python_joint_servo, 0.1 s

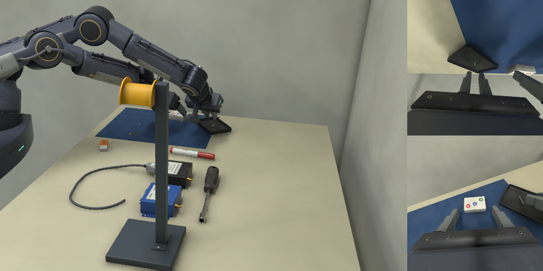R joints -52 92 -28 37 60 29 122, 561 396 44, 30 70 -65, 92 -39 0, 79. L joints -11 70 -30 51 -44 57 98, 697 359 53, 21 69 -70, -96 29 0, 17. Torso joints 536. Camera 785 -997 550, -7 92 -39, 99 10 4
right.servo_j([-0.900, 1.601, -0.492, 0.639, 1.042, 0.513, 2.133])
right.gripper.move(0.079)
left.servo_j([-0.195, 1.220, -0.526, 0.883, -0.772, 0.987, 1.706])
left.gripper.move(0.017)
torso.move(0.536)

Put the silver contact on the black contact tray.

right.servo_j([-0.941, 1.443, -0.477, 0.865, 1.117, 0.498, 2.003])
left.servo_j([-0.266, 1.127, -0.531, 0.969, -0.774, 1.023, 1.702])
left.gripper.move(0.023)
